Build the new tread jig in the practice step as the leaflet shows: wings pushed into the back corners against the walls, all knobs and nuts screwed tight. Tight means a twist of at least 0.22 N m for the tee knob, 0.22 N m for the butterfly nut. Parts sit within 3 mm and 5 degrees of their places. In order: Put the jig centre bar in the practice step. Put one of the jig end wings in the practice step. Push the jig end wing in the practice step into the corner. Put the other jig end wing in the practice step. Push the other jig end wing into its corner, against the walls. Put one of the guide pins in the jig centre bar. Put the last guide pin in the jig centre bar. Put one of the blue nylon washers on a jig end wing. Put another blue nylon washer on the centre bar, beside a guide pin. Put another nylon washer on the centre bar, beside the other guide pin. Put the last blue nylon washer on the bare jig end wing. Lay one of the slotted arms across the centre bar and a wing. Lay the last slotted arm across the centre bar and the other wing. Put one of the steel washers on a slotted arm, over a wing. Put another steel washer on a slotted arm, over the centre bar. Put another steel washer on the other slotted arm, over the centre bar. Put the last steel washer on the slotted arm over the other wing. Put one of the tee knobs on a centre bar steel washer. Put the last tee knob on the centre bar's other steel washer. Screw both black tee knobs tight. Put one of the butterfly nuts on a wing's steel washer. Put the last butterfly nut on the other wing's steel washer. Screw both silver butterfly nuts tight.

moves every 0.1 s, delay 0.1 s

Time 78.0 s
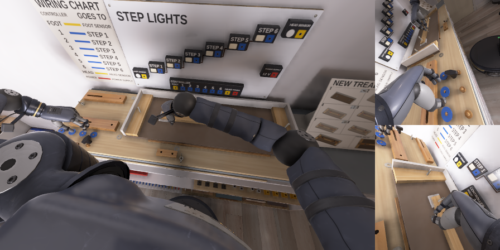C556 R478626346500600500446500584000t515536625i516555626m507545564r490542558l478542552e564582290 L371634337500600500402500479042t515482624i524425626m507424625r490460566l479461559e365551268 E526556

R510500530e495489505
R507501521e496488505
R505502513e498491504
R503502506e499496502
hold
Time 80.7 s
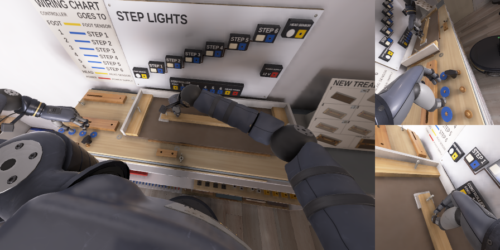C556 R482632358500600500447500584000t515536624i516556626m507545564r490542558l478542552e561578292 L371634337500600500402500479042t515482624i524425626m507424625r490460566l479461559e365551268 E526556

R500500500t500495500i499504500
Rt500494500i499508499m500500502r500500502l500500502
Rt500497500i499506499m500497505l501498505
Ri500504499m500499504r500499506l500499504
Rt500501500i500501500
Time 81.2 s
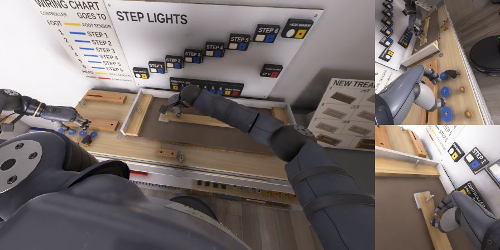C556 R482632359500600500447500585009t515529625i515563626m507544566r490541559l478541554e561578292 L371634337500600500402500479042t515482624i524425626m507424625r490460566l479461559e365551268 E526556

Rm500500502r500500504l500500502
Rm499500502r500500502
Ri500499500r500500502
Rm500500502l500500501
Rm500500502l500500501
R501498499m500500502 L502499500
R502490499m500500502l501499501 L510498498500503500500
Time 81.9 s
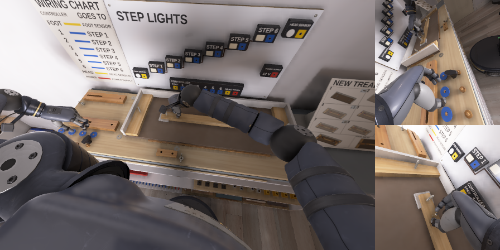C556 R482632359500600500447500585008t515530625i515564626m506543571r490540565l478540558e561578292 L371634337500600500402500479042t515482624i524425626m507424625r490460566l479461559e365551268 E526556

R505482497500501500500m500500502l501499501 L519497497500507500500
R517479489500502500500m500500502 L526497496500510500500
R530482481500503500500 L528498496500510500500
R539486475500504500500e544494489 L522501496500508500500
R543490472499504500500 L514503497500505500500
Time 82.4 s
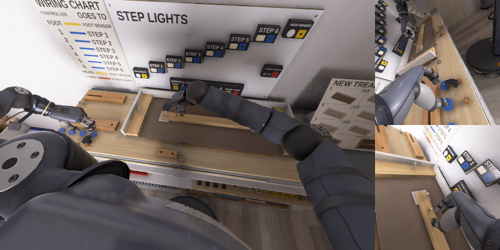C556 R489624354500600501449499586008t515530625i515563626m506543574r490540566l479539559e571576290 L381633336500600500400500492042t515482624i524425626m507424625r490460566l479461559e366550268 E526556

R545494470499504500500 L507502499
R545496470499505500500 L502501500500501500500
R545497470499505500500 L500500500
R545498470499504500500e542496470
R546499470499504500500
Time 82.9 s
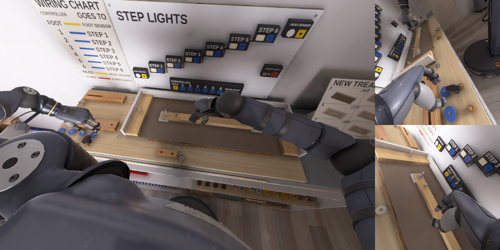C556 R512620339500600501457499590008t515530625i515563626m506543574r490540566l479539559e595576279 L385634335500600500400500497042t515482624i524425626m507424625r490460566l479461559e365550269 E526556

R546499470499505499500
R545500470499505499500
R545500470500504500500
R545500470499504500500e532492454
R545500470499505500500e529489452
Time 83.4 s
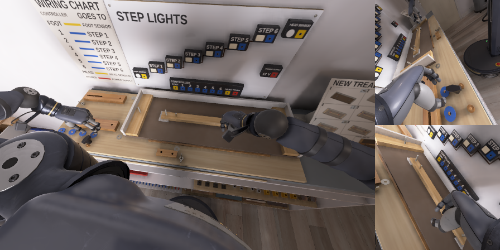C556 R537619323500600501464499593008t515530625i515563626m506543574r490540566l479539559e615574258 L385634335500600500400500497042t515482624i524425626m507424625r490460566l479461559e365550269 E526556

R545500471499505500500e526488449
R545501470499504500500
R545500470500504500500
R545500471500505500500
R545500471499505500500
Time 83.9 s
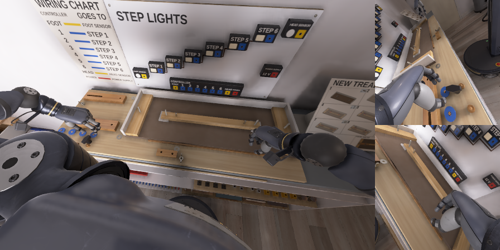C556 R561619307500600500472499596008t515530625i515563626m506543574r490540566l479539559e628568229 L385634335500600500400500497042t515482624i524425626m507424625r490460566l479461559e365550269 E526556

R545500471499504500500
R544500471500504500500
R544500471500505499500
R544500471499505499500
R542500473499504500500
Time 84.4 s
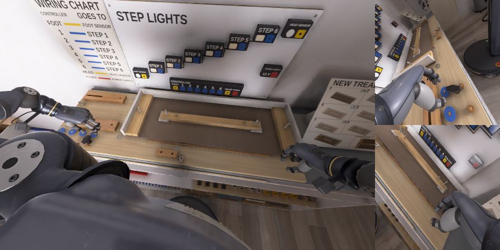C556 R585619291500600500481500598008t515530625i515563626m506543574r490540566l479539559e629558198 L385634335500600500400500497042t515482624i524425626m507424625r490460566l479461559e365550269 E526556

R535501477500503500500
R527501482500503500500
R520500487 L500500500
R514500492500502500500
R508500496500501500500
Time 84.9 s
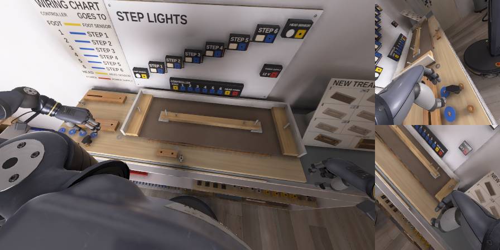C556 R603619280500600500487500599008t515530625i515563626m506543574r490540566l479539559e624550181 L385634335500600500400500497042t515482624i524425626m507424625r490460566l479461559e365550269 E526556

R503500498
hold
hold
L499505500
L499511500
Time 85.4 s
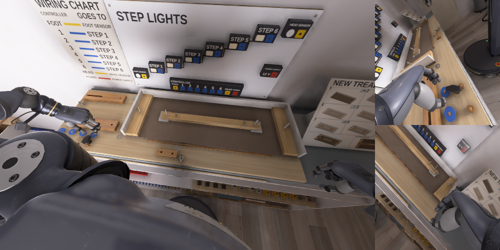C556 R605619279500600500488500599008t515530625i515563626m506543574r490540566l479539559e623550179 L385634335500600500400500497042t515482624i524425626m507424625r490460566l479461559e365550269 E526556

L499514501
L500514501
L500511500
L500507499t500495500i500505500m500504500
L500504500t500494500m500505500
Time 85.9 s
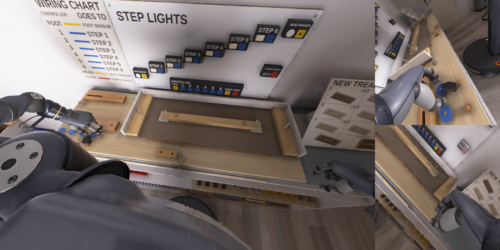C556 R605619279500600500488500599008t515530625i515563626m506543574r490540566l479539559e623550179 L384640335500600500400500497042t515482624i524425626m507424625r490460566l479461559e365551272 E526556

L500502500i500505500m500505500
Lt500495500i500506500m500505500
L500500500t500496500i500506500m500505500
Lt500496500i500506500m500505500
Lt500499500m500505500
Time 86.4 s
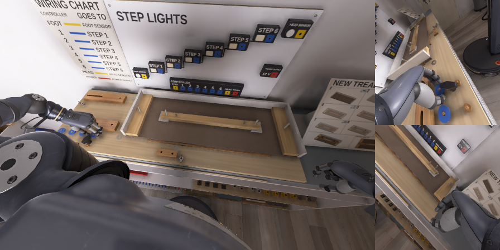C556 R605619279500600500488500599008t515530625i515563626m506543574r490540566l479539559e623550179 L384641335500600500400500497027t515475624i524433626m507432625r490460566l479461559e366551273 E526556

Lt500498499i500502499m500501499
Lt500493498i499503499m500502499r500500499l500499499
L500499500t501488497i499505498m500503498r500500497l500500497
L500495500t501487497m499504498l501500497
L500490500i499506498m499505498r500500497l501500497
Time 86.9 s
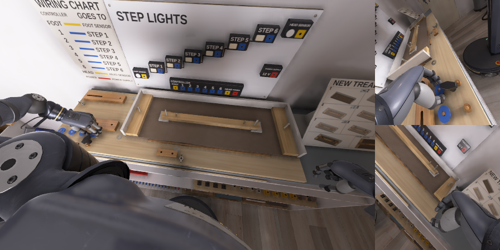C556 R605619279500600500488500599008t515530625i515563626m506543574r490540566l479539559e623550179 L384641335500600500400500497024t515474624i524435625m507433625r490460565l479461558e366551273 E526556

L500487500t500489498r500500497l501499497
L500488499
L500493499r500500497l500500498
Lr500499497l500500498
hold
